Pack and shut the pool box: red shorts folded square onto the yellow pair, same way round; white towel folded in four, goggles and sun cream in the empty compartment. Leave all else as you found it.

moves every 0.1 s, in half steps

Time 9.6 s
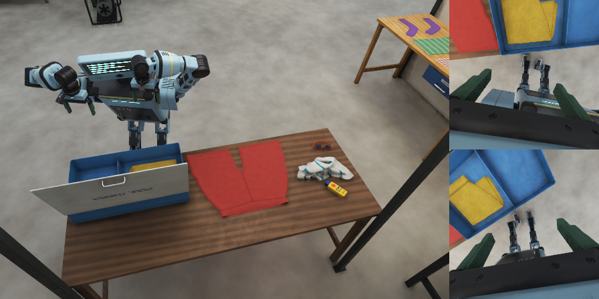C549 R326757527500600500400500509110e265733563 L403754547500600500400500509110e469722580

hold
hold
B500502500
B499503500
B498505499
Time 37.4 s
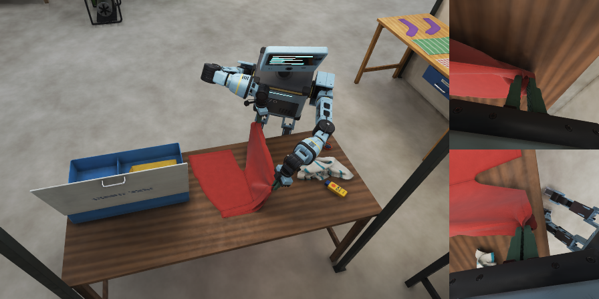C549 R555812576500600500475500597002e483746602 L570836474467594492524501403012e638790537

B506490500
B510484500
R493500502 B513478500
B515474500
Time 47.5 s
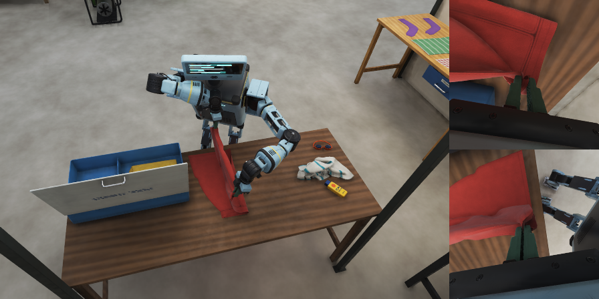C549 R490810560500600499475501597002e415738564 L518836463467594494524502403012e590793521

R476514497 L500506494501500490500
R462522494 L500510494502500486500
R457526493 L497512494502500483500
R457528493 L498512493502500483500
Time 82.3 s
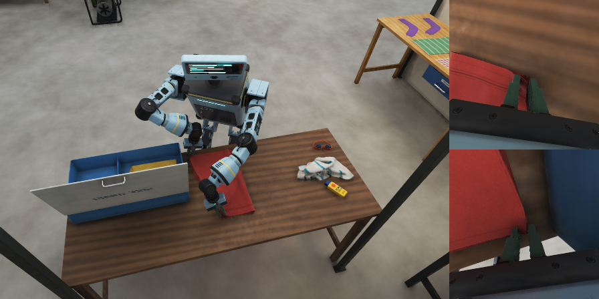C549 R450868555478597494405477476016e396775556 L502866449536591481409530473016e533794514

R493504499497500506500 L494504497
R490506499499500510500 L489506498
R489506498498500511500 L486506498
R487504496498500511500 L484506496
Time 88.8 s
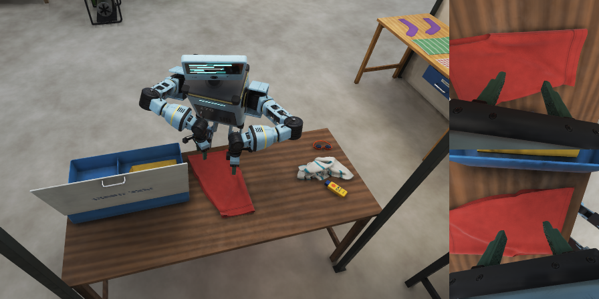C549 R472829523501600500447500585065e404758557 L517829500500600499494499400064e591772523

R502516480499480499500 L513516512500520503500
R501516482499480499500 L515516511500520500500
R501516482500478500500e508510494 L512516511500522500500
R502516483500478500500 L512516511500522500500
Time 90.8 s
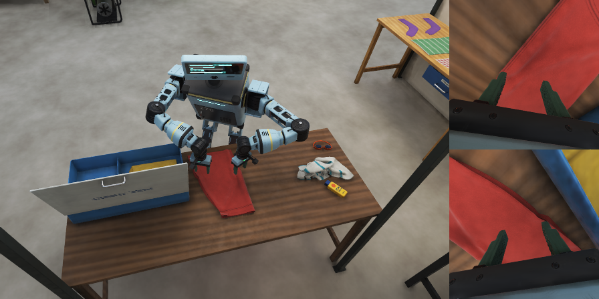C549 R473847506504600501402504521061e410776550 L527847511497600499424497435061e603781529

R500516489500478500496 L505514510499522501500
R500514489499480499500 L505514510500520500500
R501516490499480499500 L505516510499520499496
R501518490499478499500 L503518511499522499500
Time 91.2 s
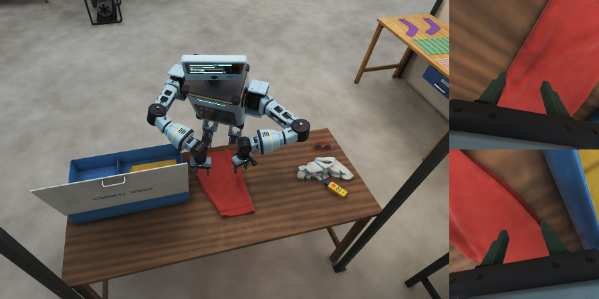C549 R474850504505600501400505505057e411779550 L528850513496600499414496448057e604783530

R501518490499478501496 L503518508500522500500
R501520493499480501500 L502520507499520501500e503504503
R501522493499480499500 L502522507499520501500e501502501
R500524494499478499500 L503524506500522500500
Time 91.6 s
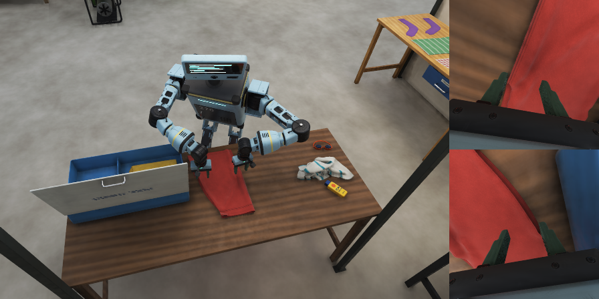C549 R474854502505600501401505489053e413783549 L528855515495600498407495463057e605784530

R500528497499480499497 L502528504500520500497
R501532499500484500500 L500534503500516500500
R500538500500488500500 L500540500499512501500
R500552500 L500550500
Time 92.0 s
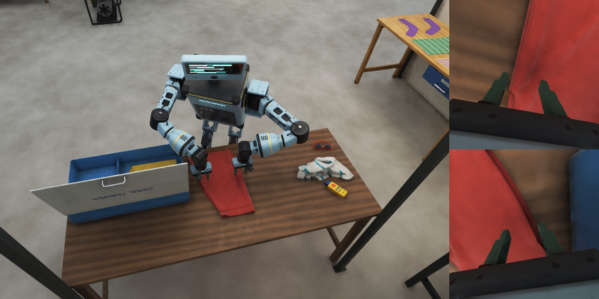C549 R474862502505600501403505477050e414787549 L528862515495600499403495475054e604787530

R499558499 L501556501500502500500
R500540500500500500500 L501538501
L500514500
hold
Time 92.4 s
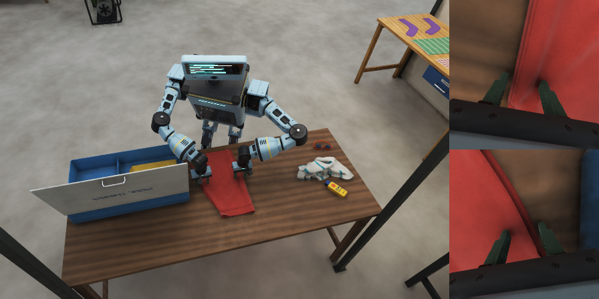C549 R474870501505600501403505476050e415792549 L528870515495600499403495476054e603791529

hold
R500506500e503496500 L500506500
R501512501 L500510500
R503514500 L500512500
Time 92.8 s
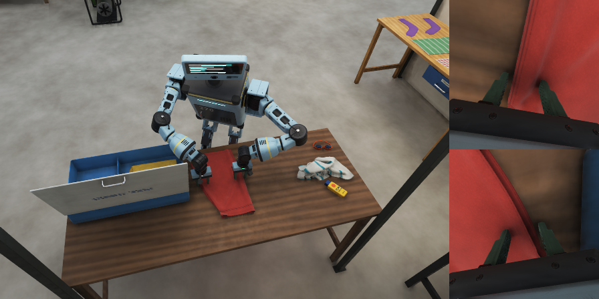C549 R474871502505600501403505476050e415792549 L528871515495600499403495476054e603791529

R503514500 L500512500
R501510501
hold
R500504500
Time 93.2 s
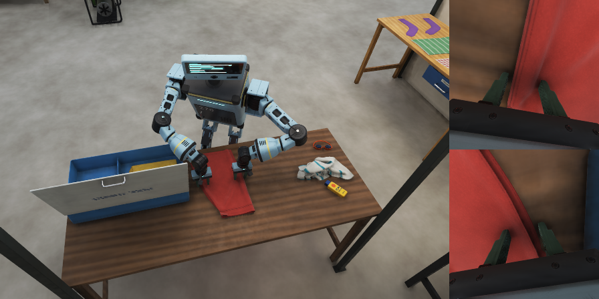C549 R474872502505600501403505476050e416793549 L528872515495600499403495476054e603792529

hold
R501504501500500500495 L500504500500500500494
R504504501 L499506499
R506504500501500501490 L496506499501500499493
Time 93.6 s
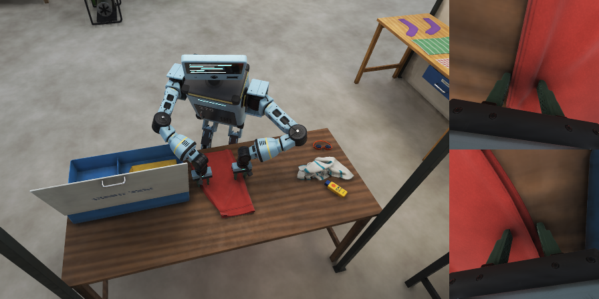C549 R475872502506600501403506476039e416793549 L528872515494600498403494476042e603792529

R504504501 L496506499
R504504501499500501494 L496506499500500497494
R507504501 L494506497
R507504501500500500495 L494506497501500499493
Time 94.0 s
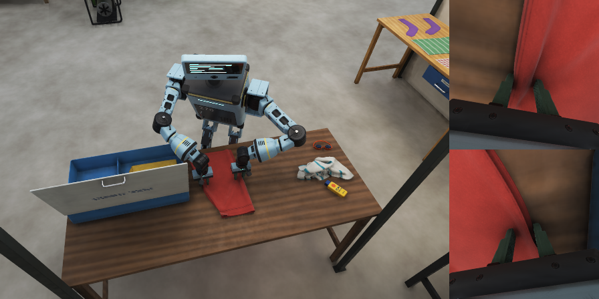C549 R476872502505600501403505476029e417793549 L527872515495600498403494476031e601792528

R509506502 L493508499
R506506503501500501494 L493508499501500499494
R507504501 L493508499
R506506503500500500494 L496508499501500499494
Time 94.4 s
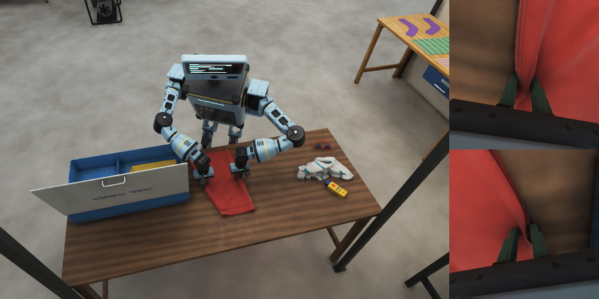C549 R477872502505600501403505476017e418793548 L525872514495600498403495476019e600792527

R509506502 L494508497
R506506503500500500494 L496508499500498500493
R509506502 L493508499
R507506501501500501496 L493508499500500500495e488496492
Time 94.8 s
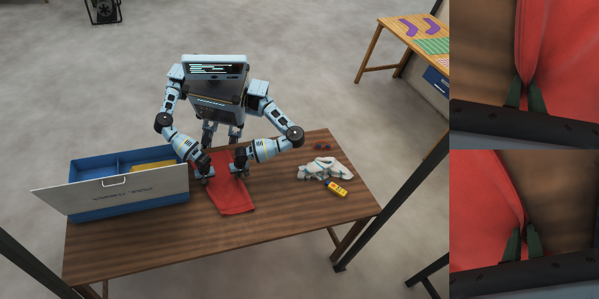C549 R479872503505600501403505476008e418793548 L524872514495600498403495475008e599792526

R506506503
R504506501 L496508499
R504506501
hold
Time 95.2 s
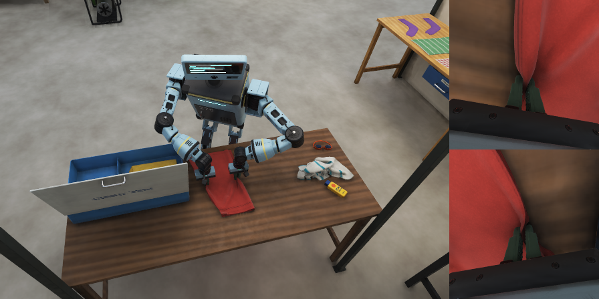C549 R479872503505600501403505476008e419793548 L523872514495600498403495476008e598791525

hold
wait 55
R501486501500500497500 L500490500501500501500
R501468501501500496500 L500470500500500506500
R501456499503500494495 L499458499499500507495
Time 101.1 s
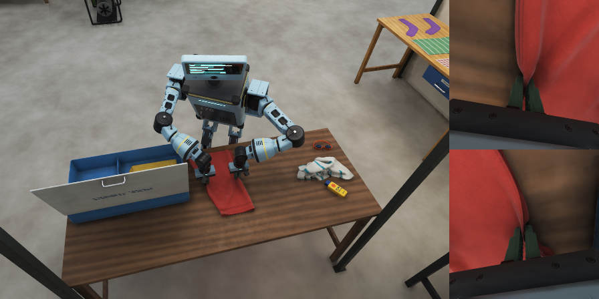C549 R479869503506600501403506476006e418791548 L523869514493600498403493476006e599790526

R500454500503500494500 L500454500497500506500
R500452500501500493500 L500454500499500504500
R500454500501500493500 L500454500500500506500
R500456500503500494500 L500454500499500507500
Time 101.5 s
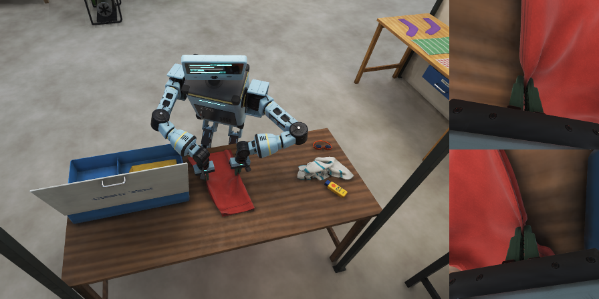C549 R479859503511599502404512476004e414787549 L523859514489599497404489476004e603787529

R500454500501500496500 L500454500
R501454501501500496500 L500454500499500504500
R500454500501500496500 L500456500
R499456499501500496500 L500456500500500503500e509478508
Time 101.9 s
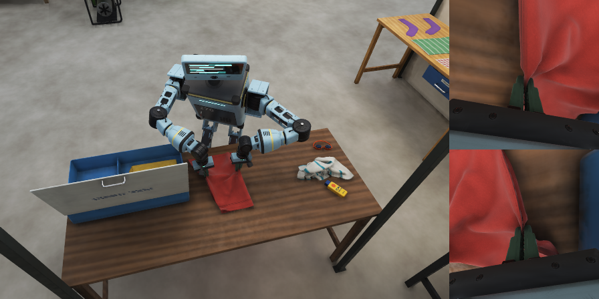C549 R480849503514599503404515476004e412783549 L523849514486599496404485476004e606784531

R499456499 L500454500500500503500
R500454500501500496500 L499454499500500503500
R500454500 L500456500500500503500
R500454500501500496500 L500454500499500504500
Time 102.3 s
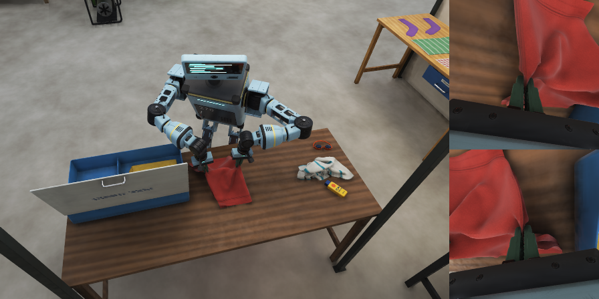C549 R479839503517598504404517476004e411778550 L523839514484599496404483476004e607780533

R500454500e497476503 L500454500
R499454499501500499500e499474504 L500454500500500503500
R500456500501500496500e500474503 L500454500500500503500
R500454500e496480504 L500454500499500504500
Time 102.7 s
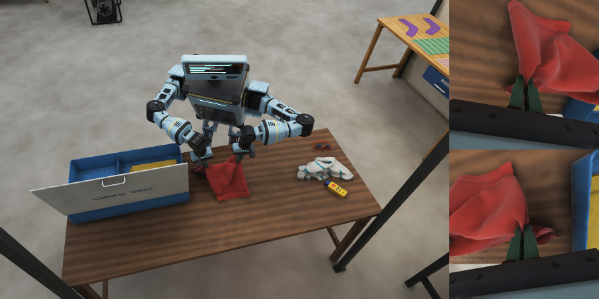C549 R479829503519598505405520476004e410773551 L523829514481598496405481476004e609777534

R499454499501500496500e496482504 L500456500
R500456500 L500456500500500503500
R500452500500500497500 L499452499499500504500
R501454501501500496500 L500454500e500478506
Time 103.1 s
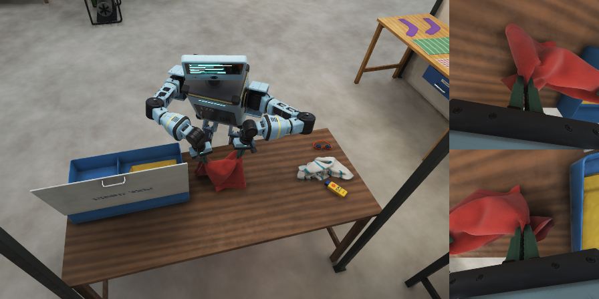C549 R479819503522598505405522476004e410769552 L523819514479598495405478477004e609774536

R499456501 L500454500500500503500
R500454500 L500454500500500503500
R500454500501500496500 L500456500499500504500
R500454500 L500454500
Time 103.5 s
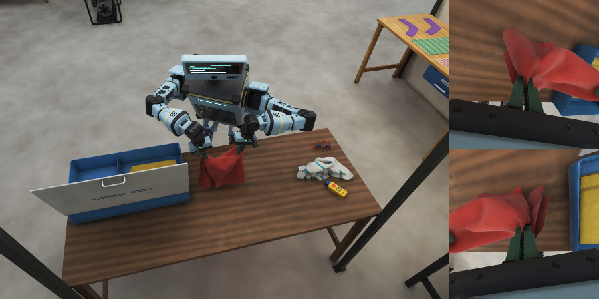C549 R479809503524597506406524476004e410765553 L523810514476597494406476477004e609770537

R499458499 L499456499500500503500
R500474500501500499500 L499472499
R500490500 L500492500499500501500
L500500500
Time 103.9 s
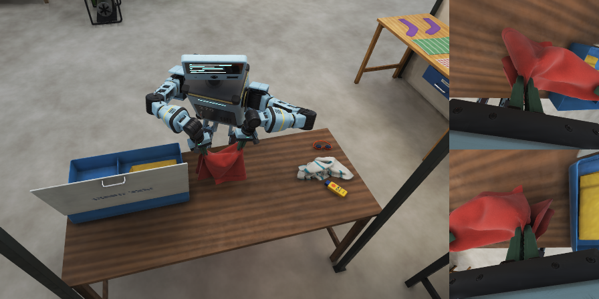C549 R479803503525597506406526477004e411762553 L523804514475597494406474477004e609769537

R500500500
hold
hold
hold
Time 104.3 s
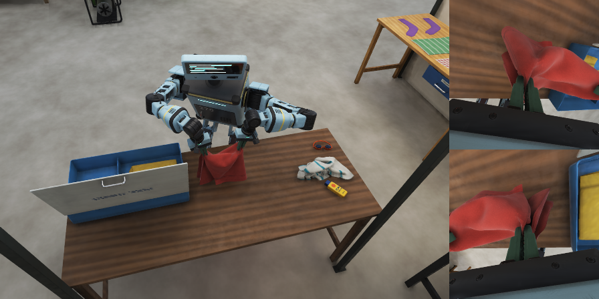C549 R479803503525597506406526477004e411762553 L523804514475597494406474477004e609769537

hold
hold
hold
hold
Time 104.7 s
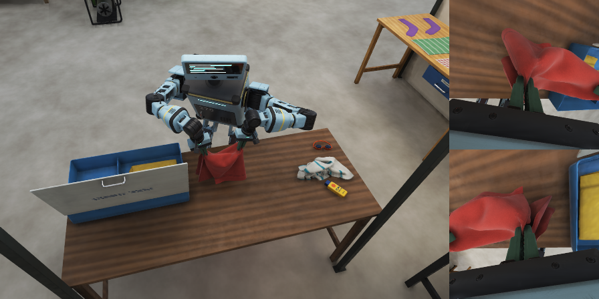C549 R479803503525597506406526477004e411762553 L523804514475597494406474477004e609769537

hold
hold
hold
hold
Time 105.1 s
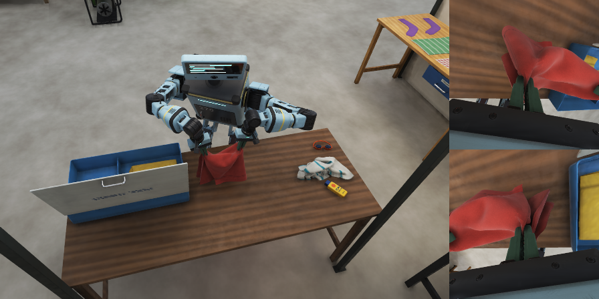C549 R479803503525597506406526477004e411762553 L523804514475597494406474477004e609769537

hold
hold
hold
hold
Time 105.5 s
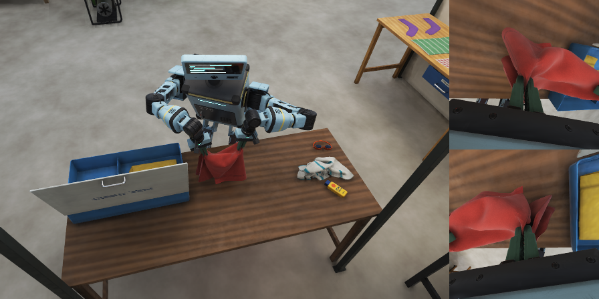C549 R479803503525597506406526477004e411762553 L523804514475597494406474477004e609769537

hold
hold
hold
hold
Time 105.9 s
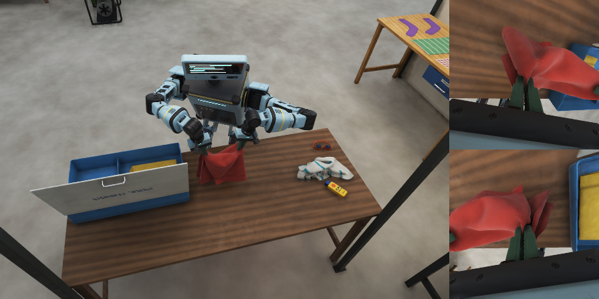C549 R479803503525597506406526477004e411762553 L523804514475597494406474477004e609769537

hold
hold
hold
hold
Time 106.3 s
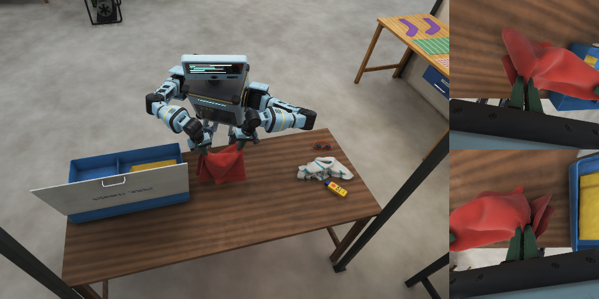C549 R479803503525597506406526477004e411762553 L523804514475597494406474477004e609769537

hold
hold
hold
hold
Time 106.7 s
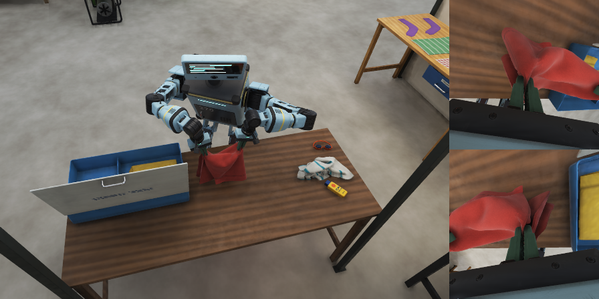C549 R479803503525597506406526477004e411762553 L523804514475597494406474477004e609769537

hold
hold
hold
hold
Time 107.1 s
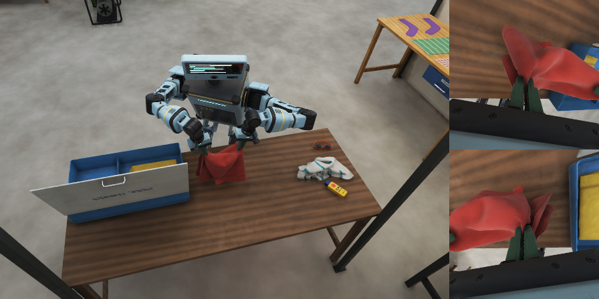C549 R479803503525597506406526477004e411762553 L523804514475597494406474477004e609769537

hold
hold
hold
hold
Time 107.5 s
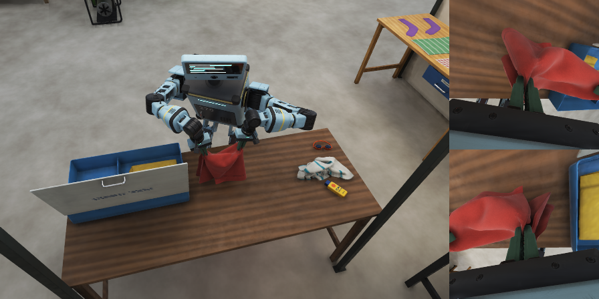C549 R479803503525597506406526477004e411762553 L523804514475597494406474477004e609769537

hold
hold
hold
hold
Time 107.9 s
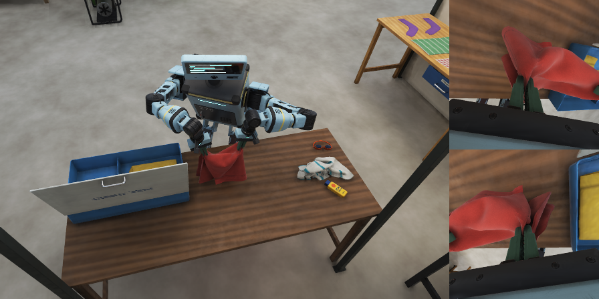C549 R479803503525597506406526477004e411762553 L523804514475597494406474477004e609769537

hold
hold
hold
hold
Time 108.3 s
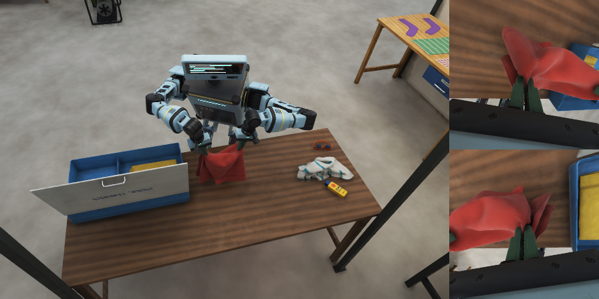C549 R479803503525597506406526477004e411762553 L523804514475597494406474477004e609769537

hold
hold
hold
hold
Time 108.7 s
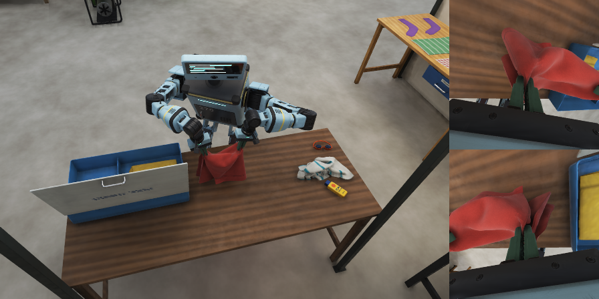C549 R479803503525597506406526477004e411762553 L523804514475597494406474477004e609769537

hold
hold
hold
hold
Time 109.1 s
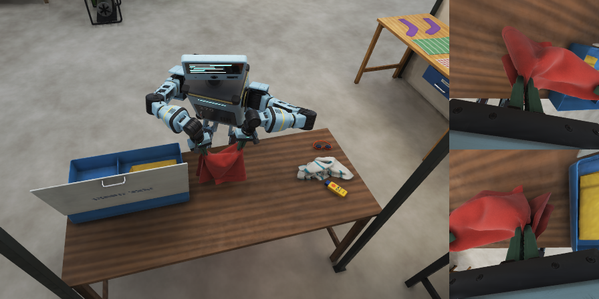C549 R479803503525597506406526477004e411762553 L523804514475597494406474477004e609769537

hold
hold
R500480500500502497500 L500478500499502501500
R499460501500504497500 L500458497500504503500
R494450503500504497500 L498450496499504504500
